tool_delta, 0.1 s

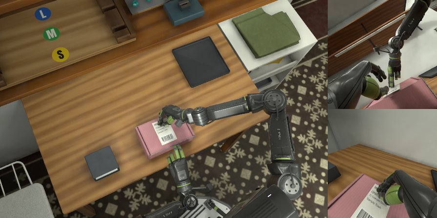R 80 1434 505, -41 87 -28, -58 -1 81, 0, tips 16 41 124, 24 50 126, 6 48 123, -10 41 61, -22 40 55. L 146 1407 373, -22 41 89, 18 91 -37, 18, tips 16 -30 125, 23 -63 125, 6 -63 125, -10 -40 66, -21 -39 60. Base. Camera 1526, 6 93 37, 100 -6 0

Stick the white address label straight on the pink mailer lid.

R496498506501499501500t500503499i499498499m500501501r500500500l500500500 L501499502500500500501t500500500i500500500m500500500r500500500l501500499 B500500500
